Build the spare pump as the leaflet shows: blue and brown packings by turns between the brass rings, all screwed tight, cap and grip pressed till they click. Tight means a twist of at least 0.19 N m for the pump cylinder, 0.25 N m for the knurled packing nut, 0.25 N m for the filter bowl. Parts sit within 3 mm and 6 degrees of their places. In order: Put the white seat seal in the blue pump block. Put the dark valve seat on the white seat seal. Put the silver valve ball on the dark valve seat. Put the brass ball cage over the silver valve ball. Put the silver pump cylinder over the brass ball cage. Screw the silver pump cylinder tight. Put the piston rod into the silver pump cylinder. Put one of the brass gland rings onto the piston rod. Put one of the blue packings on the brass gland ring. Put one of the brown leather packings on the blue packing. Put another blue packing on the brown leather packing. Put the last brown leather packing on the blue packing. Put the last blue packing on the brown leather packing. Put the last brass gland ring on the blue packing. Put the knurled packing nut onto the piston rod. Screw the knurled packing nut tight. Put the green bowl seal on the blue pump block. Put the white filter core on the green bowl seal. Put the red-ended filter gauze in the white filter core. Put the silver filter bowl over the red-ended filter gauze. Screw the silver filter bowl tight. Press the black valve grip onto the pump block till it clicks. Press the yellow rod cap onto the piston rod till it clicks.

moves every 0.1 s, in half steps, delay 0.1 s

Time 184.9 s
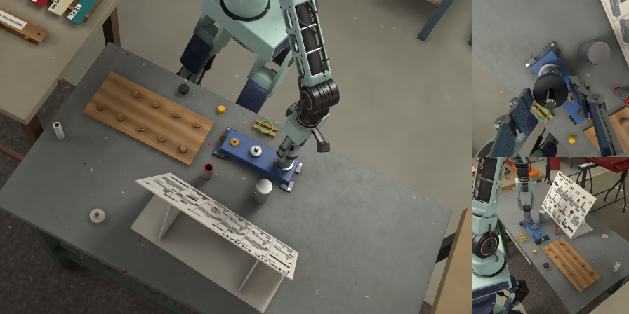C565 R577832406500600500425500434063e545714474

R500476500
R500454500
R500430500
R494432519500490500500
R482454556500474500500
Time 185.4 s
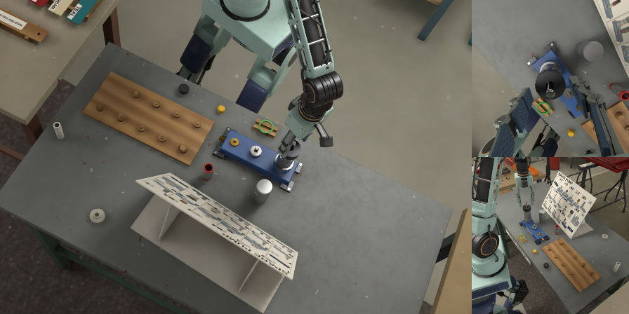C565 R576820407500600500425500433063e545710482

R471492585502460501503
R466524593502450501500
R470550586503442499496
R473568577503438499500
R478584563502436501500e485502498
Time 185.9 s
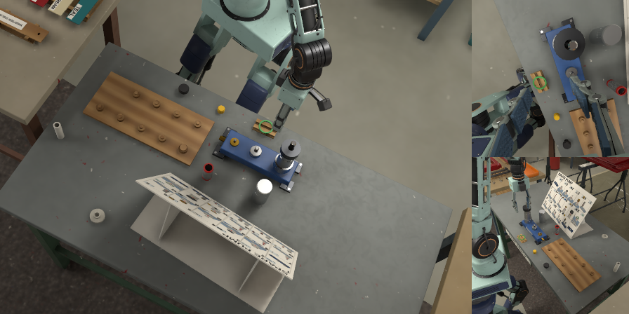C565 R569824428500600499461500408061e543704497

R483592550502438501500e480510470
R487596536503444499500
R492596523501450498500
R495584513500462500500
R499556506500478500500
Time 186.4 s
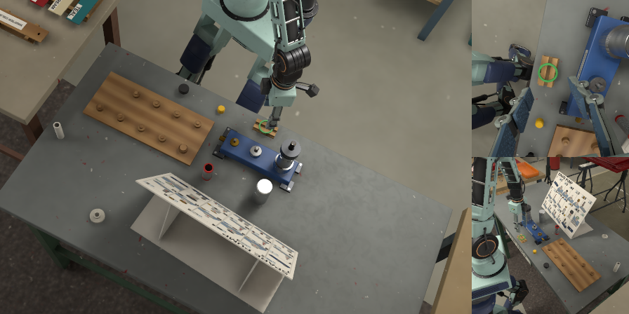C565 R565847439500600500510500400061e539708487

R501532503498490499500
R500512500
hold
hold
R503510499
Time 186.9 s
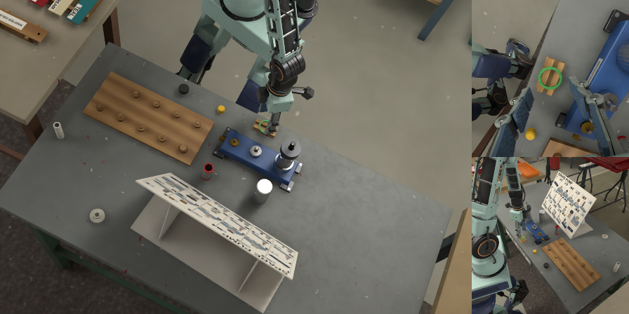C565 R565856440500600500520500402061e539711480

R505522498
R507532499
R509538500
R506530501
R503518499
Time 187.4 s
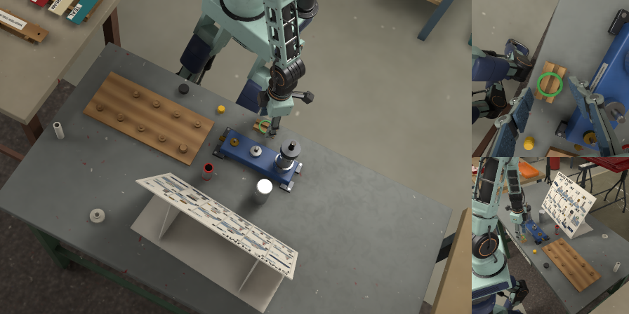C565 R567862440500600500520500402061e541715474

R497508501
hold
R500500500
hold
R500500500500500500474
R500500500
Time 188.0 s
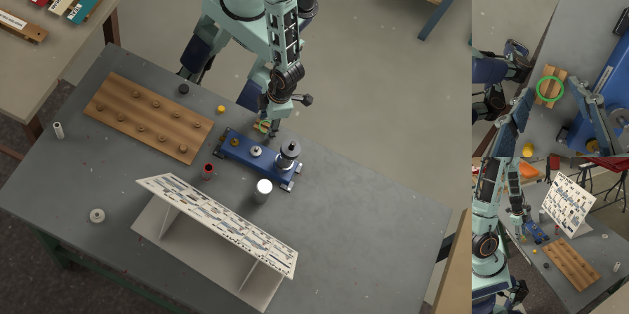C565 R567865440500600500520500402061e542716472

hold
hold
hold
hold
R500500500
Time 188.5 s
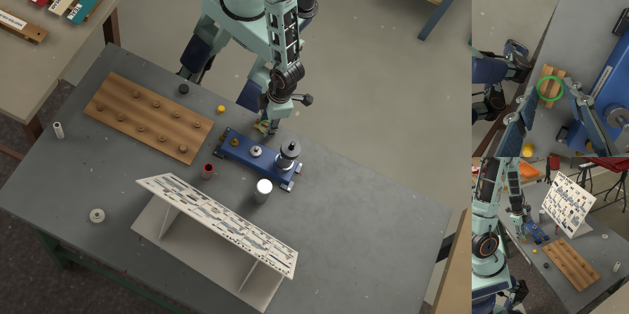C565 R567865440500600500520500402043e542716472

R500488500
R499472497500504500500
R495450488500526500500
R490436476502550501500
R486436464502568501500
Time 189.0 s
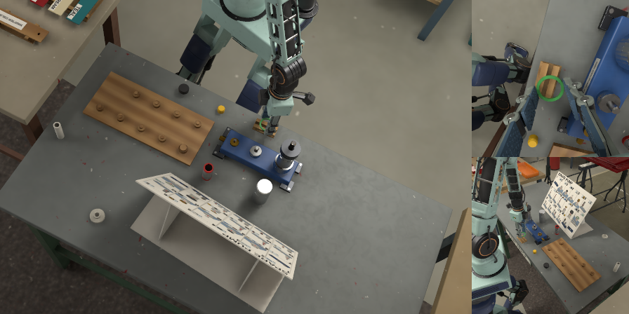C565 R566857438500600499507499400043e541713477

R482444454500578500500
R480454445500580500500e500496509
R479464440499578502500e498502495
R477486439499574502500
R478506442500566500500
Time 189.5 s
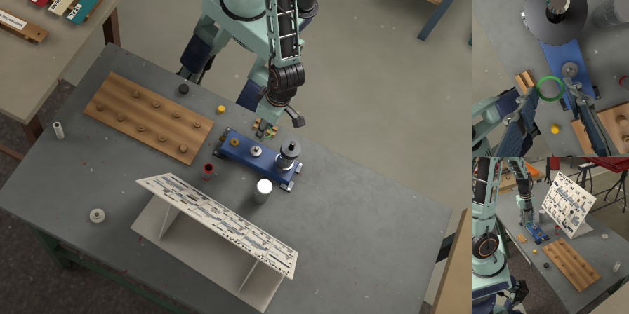C565 R561844424500600500439500421043e541710483

R484520459500546500500
R492524482499524502500
R499516497497510501500
hold
R500500500
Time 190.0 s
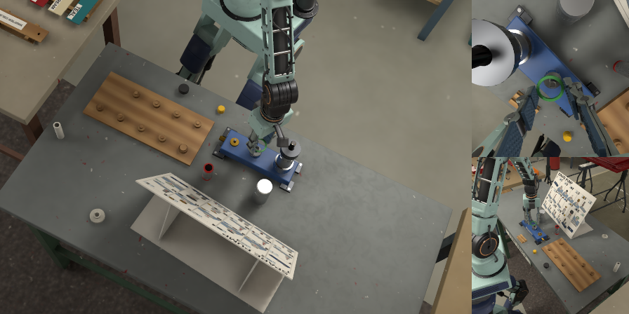C565 R558848417500600500418500443043e542714475

hold
R501502498
R497512496e508506491
R495522493e514510483
R497530494e517514478
R499534497e519514479
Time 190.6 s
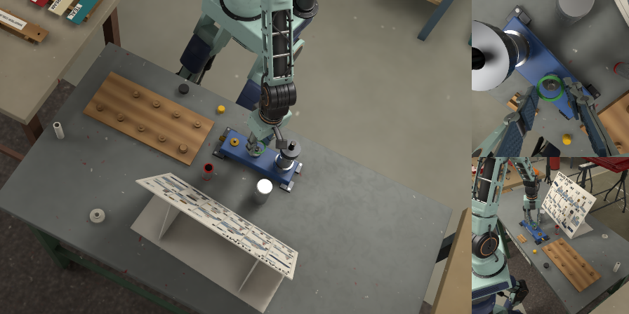C565 R557851415500600500418500443043e544716472

R500530500e517512482
R499520502e513508489
R499510502e507506495
Re501502498
hold
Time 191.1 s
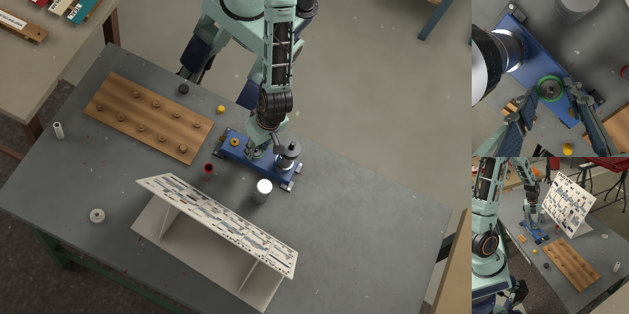C565 R557857416500600500418500443043e547718469

hold
R501506498
R501510498
R501512498
R501510498
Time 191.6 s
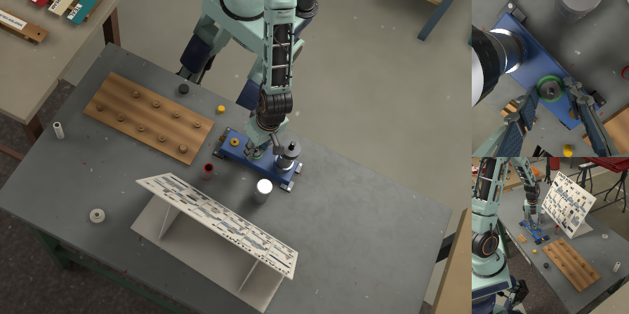C565 R557858416500600500418500443043e547718468

R501508498
hold
hold
R501502498500500500514
R501502498500500500510
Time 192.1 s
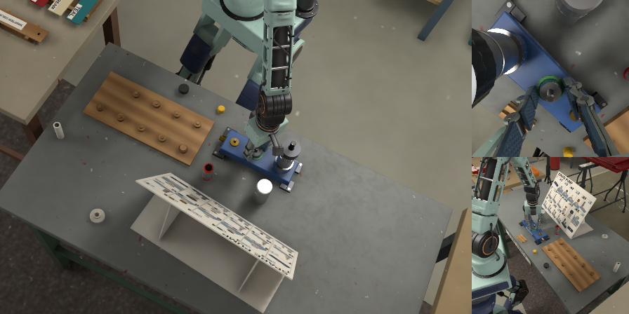C565 R557859416500600500418500442043e547719468

R500502500
hold
R499490502
R498476499
R493452501
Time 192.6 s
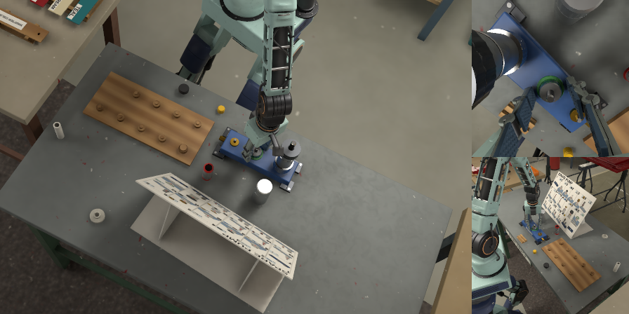C565 R557859415500600500418500443054e547718468

R481426501500500500503
R464416503502500501497
R444420505
R425432506500500500497
R412444506
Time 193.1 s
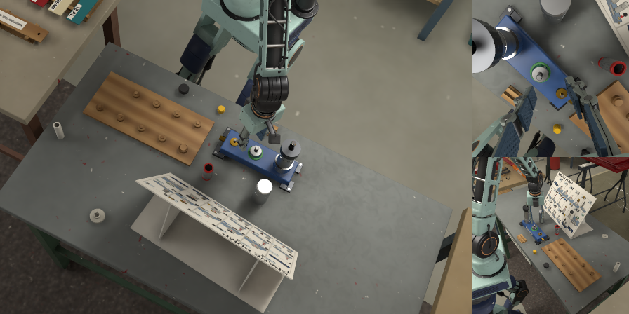C565 R550840416499600500418499442051e544710481

R405458506
R400470506503500499500
R396476506503500499496
R398482507
R396488506
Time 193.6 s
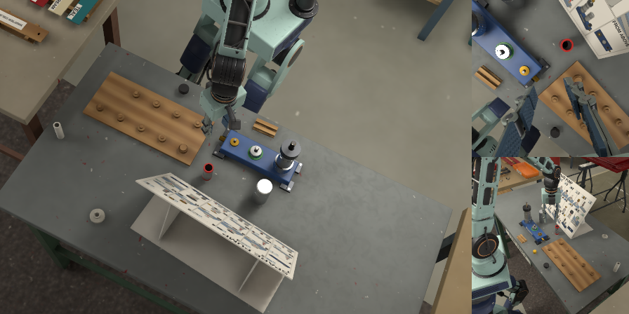C565 R523829418500600500418500442045e536708488

R398494507
R393498507499500502497
R393500507
R396502506
R396506506e451520486
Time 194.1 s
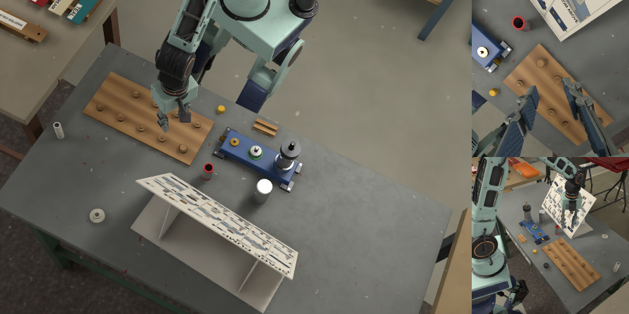C565 R491827419500600500418500442042e525711485

R396508506500500500497
R393510507500500500507
R396512506
R396514506
R396516506
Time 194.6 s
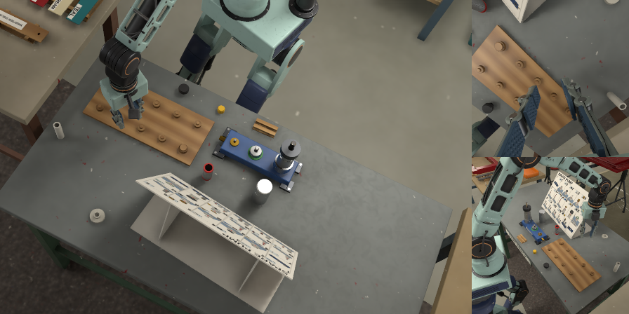C565 R465830421500600501418501442039e513717481

R396520506497498501500
R398522507
R398524507499500502500
R399526505
R400532506
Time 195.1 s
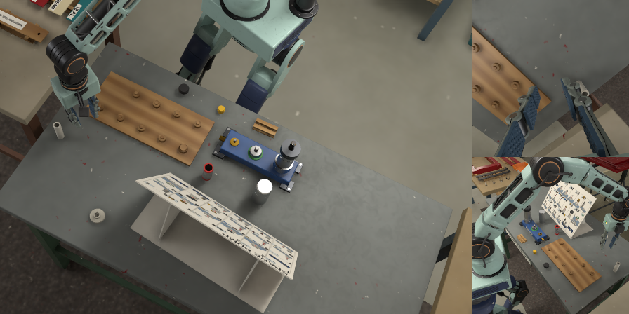C565 R437835423501600500419501442039e497730476

R419532505
R448526503
R474518501
hold
hold
